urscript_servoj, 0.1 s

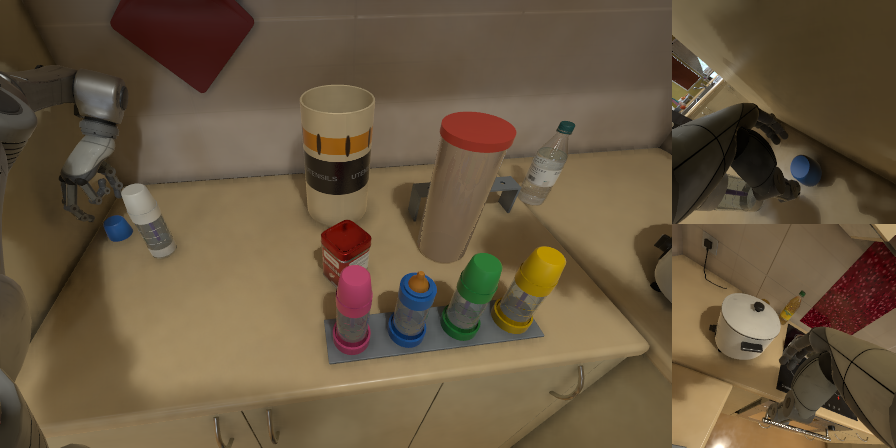R joints 131 81 -111 108 -89 106 -65, 507 -358 343, 0 0 -100, 25 -97 0, 63, tips 12 11 134, 25 90 136, 7 90 135, -11 43 71. L joints 81 71 -120 30 -64 107 -35, 517 692 95, -1 -1 -100, 100 -1 -1, 67, tips 12 -10 133, 25 -92 135, 7 -93 135, -11 -43 71. Torso joints 741. Base. Head 18 42. Camera 136 27 546, 71 22 -67, 30 -95 0
servoj([2.2891, 1.4143, -1.9356, 1.8889, -1.5516, 1.8440, -1.1308]) # right
rq_move(101) # right
set_thumb([0.012, 0.011, 0.134]) # right
set_index([0.025, 0.090, 0.136]) # right
set_middle([0.007, 0.090, 0.135]) # right
set_ring([-0.011, 0.043, 0.071]) # right
servoj([1.4102, 1.2431, -2.0905, 0.5320, -1.1224, 1.8735, -0.6061]) # left
rq_move(91) # left
set_thumb([0.012, -0.010, 0.133]) # left
set_index([0.025, -0.092, 0.135]) # left
set_middle([0.007, -0.093, 0.135]) # left
set_ring([-0.011, -0.043, 0.071]) # left
set_torso([0.741])
set_base([0.000, 0.000, 0.0000])
set_head([0.3066, 0.7336])

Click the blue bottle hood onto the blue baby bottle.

rq_move(102) # right
set_ring([-0.011, 0.044, 0.070]) # right
servoj([1.3836, 1.2368, -2.0800, 0.5280, -1.1103, 1.8520, -0.5978]) # left
rq_move(90) # left
set_thumb([0.012, -0.009, 0.134]) # left
set_index([0.025, -0.093, 0.135]) # left
set_ring([-0.011, -0.043, 0.072]) # left
set_base([0.000, 0.000, -0.0006])
